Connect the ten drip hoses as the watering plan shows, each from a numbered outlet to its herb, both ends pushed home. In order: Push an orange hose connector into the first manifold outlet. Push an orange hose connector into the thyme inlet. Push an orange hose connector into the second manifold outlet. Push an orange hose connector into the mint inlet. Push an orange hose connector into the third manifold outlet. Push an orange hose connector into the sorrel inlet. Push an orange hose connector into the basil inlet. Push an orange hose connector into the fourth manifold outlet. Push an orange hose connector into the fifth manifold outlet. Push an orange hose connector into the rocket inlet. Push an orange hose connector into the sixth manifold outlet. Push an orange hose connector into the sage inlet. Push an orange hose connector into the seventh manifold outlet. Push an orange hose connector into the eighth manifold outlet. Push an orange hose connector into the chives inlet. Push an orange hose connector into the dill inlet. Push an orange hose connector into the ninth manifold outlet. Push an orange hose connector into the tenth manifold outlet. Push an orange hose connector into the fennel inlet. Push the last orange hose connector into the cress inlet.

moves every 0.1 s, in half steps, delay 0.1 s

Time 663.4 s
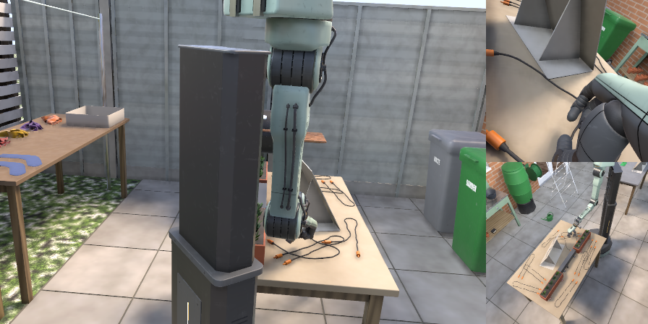C517 R564689610485597516572500569013t522533629i523579630m508553589r487548579e534614496

hold
hold
R486502508504488505500t500499500i500501501
R470504517509476508500t500495499i499505500
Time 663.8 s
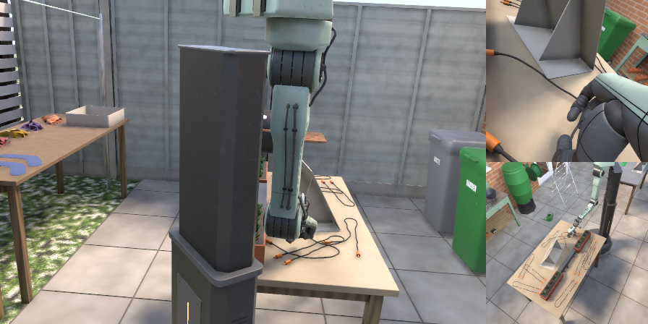C517 R564689611484597516571500570013t522533629i523579630m508553589r487548579e534614496

R468504520508472510500t500494500i499506500
R467504519507470511500t500495500
R466504521507470511500
R467504519507472511500
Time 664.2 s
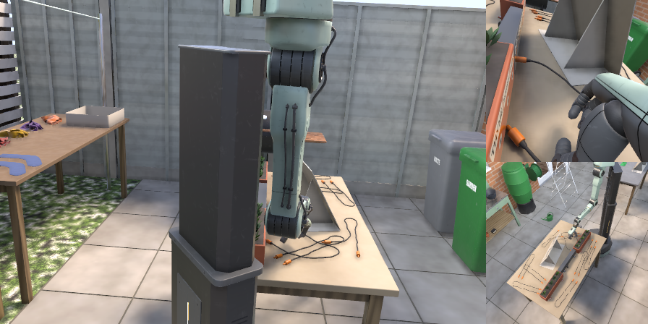C517 R556690615473595517554500584022t522528629i522585630m508553589r487548579e535613498

R467502522509472513500
R466504521506472513500
R466504521506472513500
R467504519505470515500
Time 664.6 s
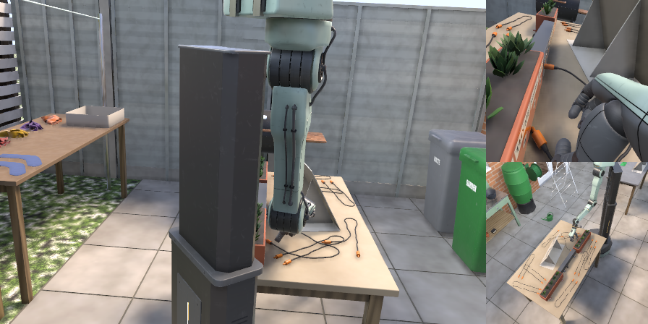C517 R548691620462591515535500594022t522528629i522585630m508553589r487548579e537612503

R467502519503470514500
R466502521503474511500
R465508514502484508500
R469514504
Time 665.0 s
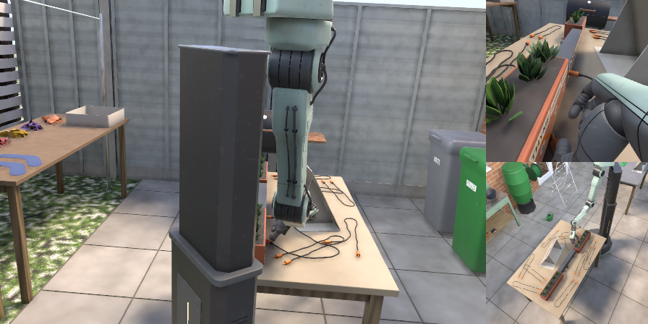C517 R540692624452587508516500599023t522527629i522585630m508553589r487548579e541610513

R482520498
R494522498
R500520500
R502514501499500497500
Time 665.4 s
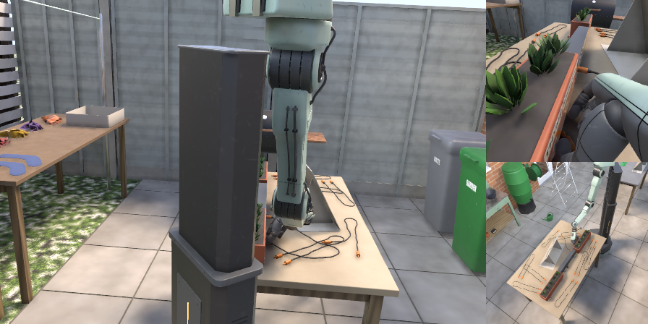C517 R537696624450587507515500599023t522527629i522585630m508553589r487548579e541609516

R503510502498502485500
R502506504495504473500
R503502507494508468500
R511504509496518476500
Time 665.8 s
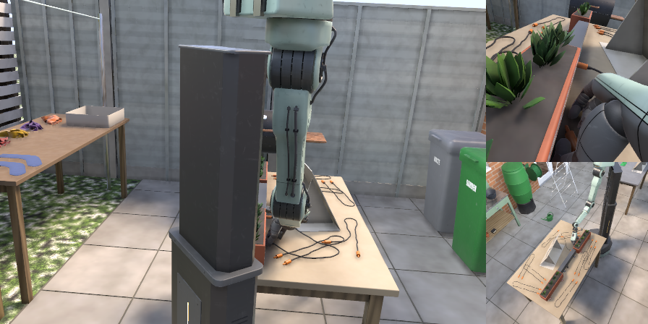C517 R538698624463593506517500599023t522527629i522585630m508553589r487548579e540609516

R515508510498530492500
R515506510501532498500
R514502509501528498500
R512502507500524500500
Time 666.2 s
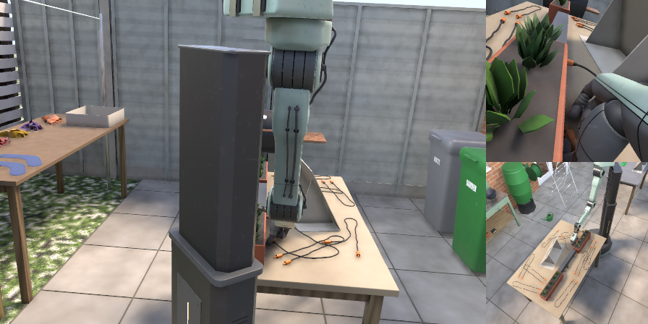C517 R541699627471595512537500593023t523527629i522585630m508553589r487548579e537610514

R512502507500520500500
R512502507501522498500
R510502506501524498500
R507502504500516500500i500501501
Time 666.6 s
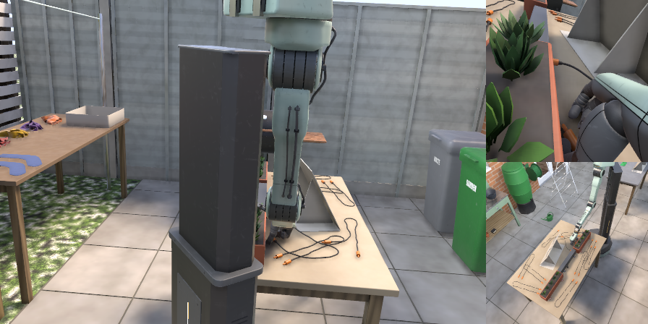C517 R544699629474595517553500585023t523527629i522585630m508553589r487548579e536610514

hold
hold
hold
R506502499498514499500t499500500
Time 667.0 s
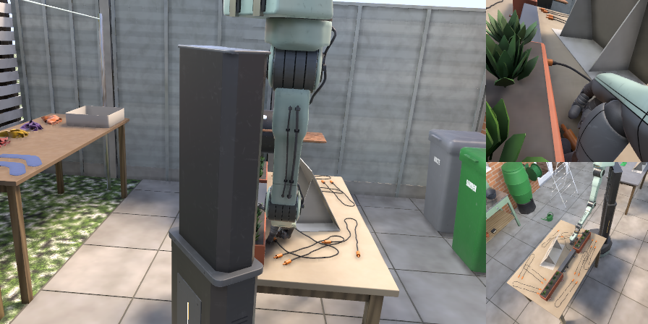C517 R545699629474595518557500582023t523527629i523585630m508553589r487548579e535610514

R512500496497528498500
R515500495498534496500
R515500495498538496500
R513502494497540498500
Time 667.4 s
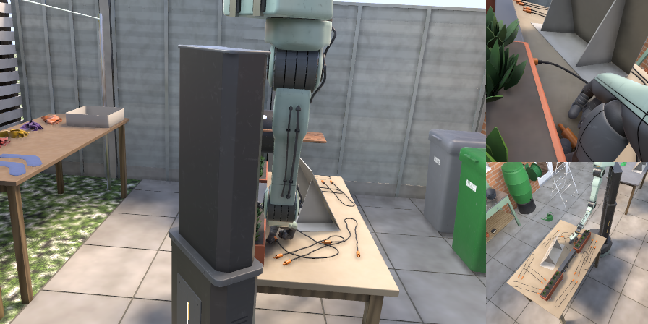C517 R547699628480596521572500569023t522527629i523585631m508553589r487548579e534610514

R511502493497546498500i499500500
R514500492495550497500
R510500495497538498500
R504500498498516499500t501500500
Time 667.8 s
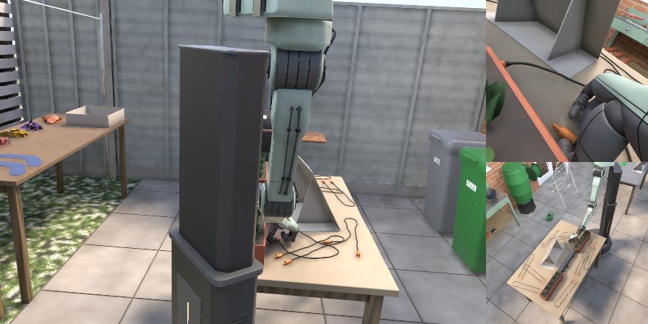C517 R551699627489596525591500540023t522527629i522585631m508553589r487548579e531608518

hold
hold
hold
Ri500499500
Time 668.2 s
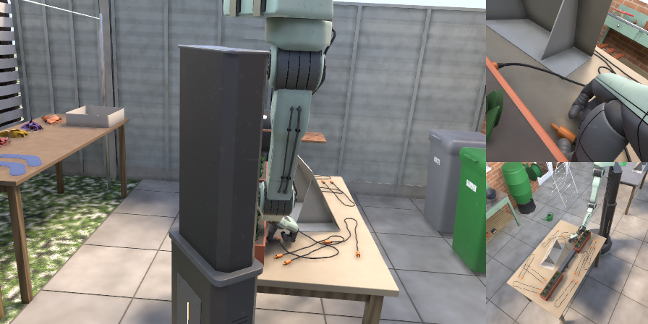C517 R551699627491597524593500537023t523527629i522585631m508553589r487548579e531608520

R502500501t500504500i501496500
R504500498t500505500i501495500
R504502498i501495500
R501500498i500495500
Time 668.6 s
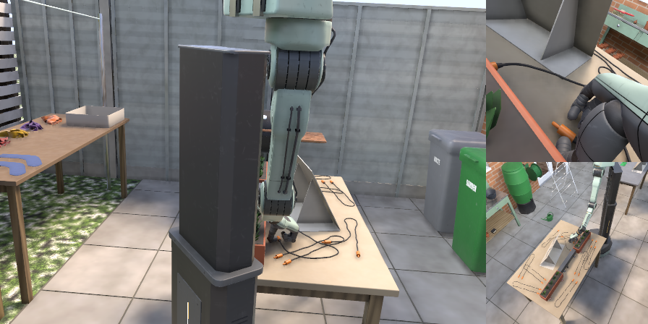C517 R552699627491597524593500537017t523531629i523581631m508553589r487548579e531608520

R500496500t499502500i500495500
R502492501i500495500
R502486501t500503500i501495500
R503480499t500504500i501495500
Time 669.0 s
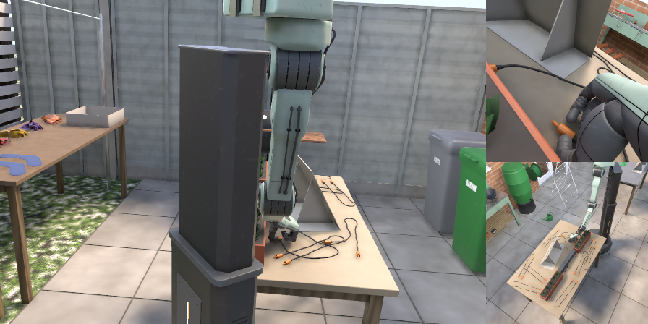C517 R552698627491597524593500537012t522533629i524575631m508553589r487548579e531608519

R504472500t500504500i501495500
R506468502t500504500i500495500
R505470503t500503500i500495500
R503476502t500503500i500495500
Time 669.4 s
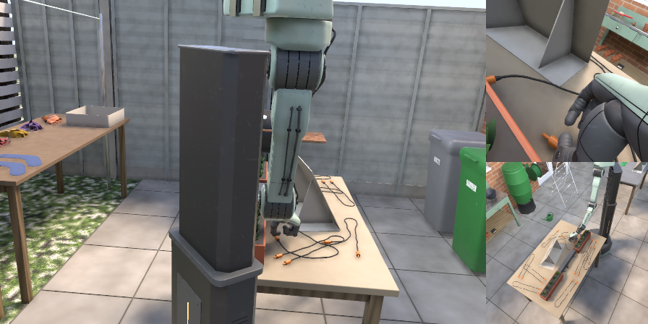C517 R553692627491597524593500537004t522538629i524569631m508553589r487548579e531609517

R502488501t500503500i501495500
Rt500504500i501495500
R500500500t500505500
Rt500505500
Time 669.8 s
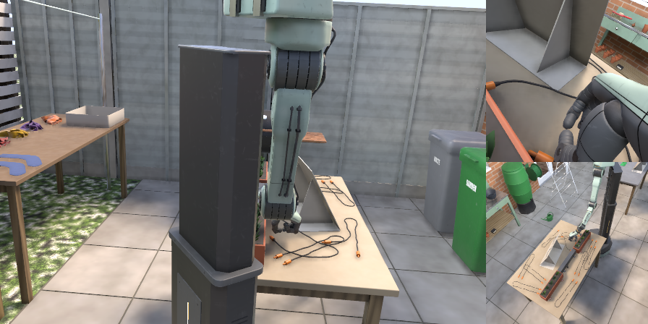C517 R553689627491597524593500537000t522542629i525563631m508553589r487548579e531609516

Rt500505500
Rt500505500
Rt500505500
Rt500502498i500498498
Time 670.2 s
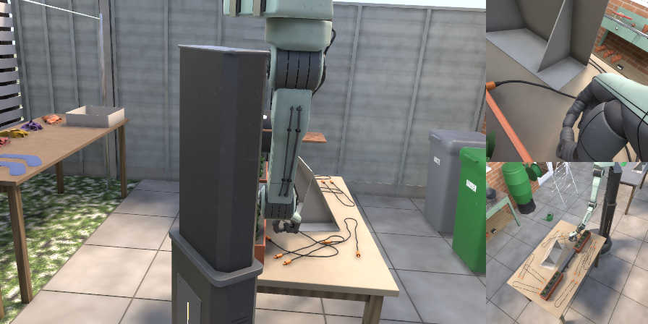C517 R553689627491597524593500537000t522547630i525563631m508553589r487548579e531609516

R498500499500498500500m500500498r500500498
R494500501503486502500t500496499i499503499m500500499r500500499
R491502504505472503500t500488502i498515501
R490502505507468504500t500485498i497521500m500500501r500500502
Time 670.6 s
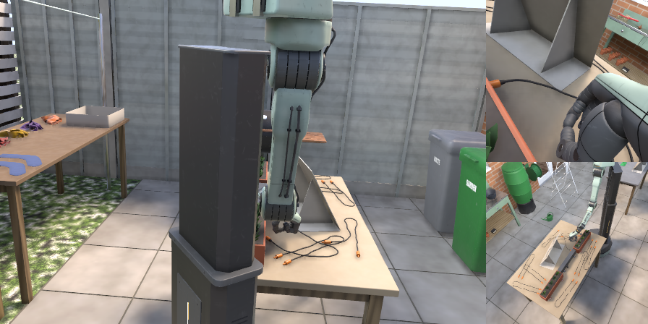C517 R552689627488596525590500544000t522545628i525564630m508553588r487548578e532610514

R491502504507466504500t500484500i498518500
R490500505507466504500r500500501
R490500505506466506500
R488502504506466506500
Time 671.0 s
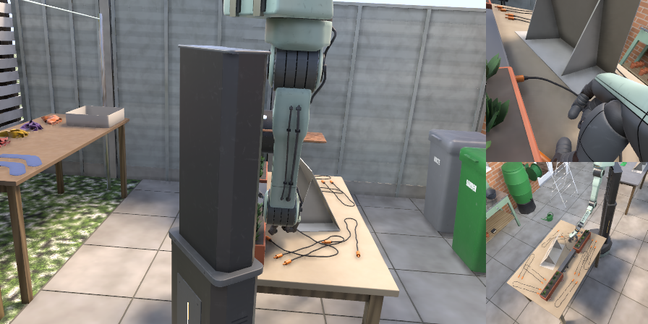C517 R549690629479595524575500566021t522528629i523584631m508553589r487548580e533611510

R490502505506466506500
R491502504506468506500
R491502504505468508500
R490502505505468508500
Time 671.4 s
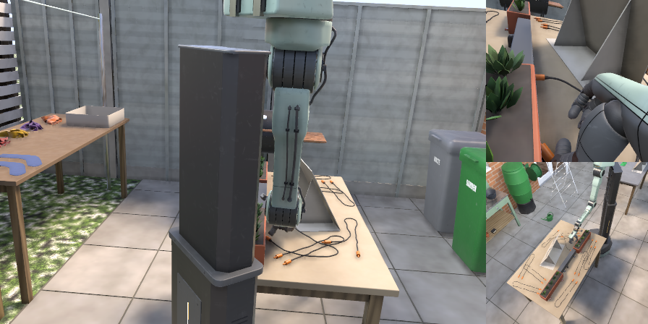C517 R546690629469593521556500583022t522528629i523585631m508553589r487548580e536611510

R489502507503468507500
R489502507503468507500
R488502504502466508500
R490500505502466508500
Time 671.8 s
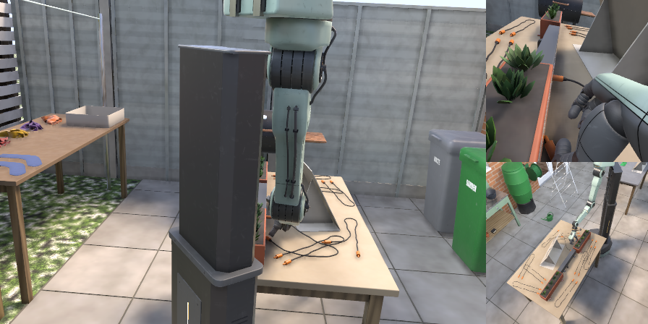C517 R543691631460591514534500594022t522528629i523585631m508553589r487548580e539610514

R487500506502466508500
R481506504501478506500
R475514503501492503500
R480520502
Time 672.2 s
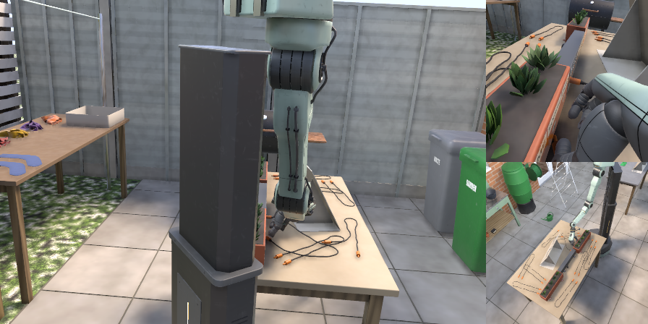C517 R539692631454588507515500599022t522528629i523585631m508553589r487548580e543606522

R493520500
R499520497
R501516498
R503510502497504489500
